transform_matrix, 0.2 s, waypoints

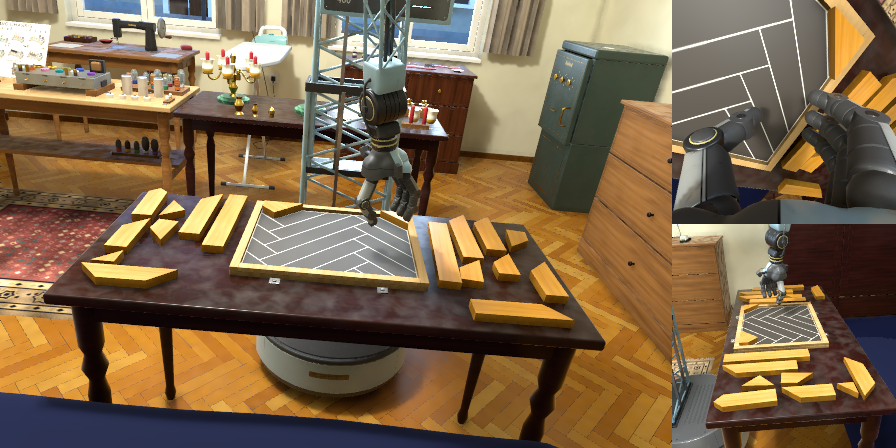R 497 100 98, -9 16 -98, -48 86 18, 58, tips 0 -42 176, 30 40 178, 0 40 178, -30 39 178. Camera 1653 -26 612, -90 0 -43, -4 100 8
matrix: -0.873 -0.480 -0.087 0.497 -0.488 0.858 0.160 0.100 -0.002 0.182 -0.983 0.098; gripper: 0.058; thumb: 0.000 -0.042 0.176; index: 0.030 0.040 0.178; middle: 0.000 0.040 0.178; ring: -0.030 0.039 0.178

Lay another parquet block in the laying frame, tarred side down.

matrix: -0.908 -0.416 -0.053 0.519 -0.419 0.898 0.135 0.160 -0.009 0.145 -0.989 0.098
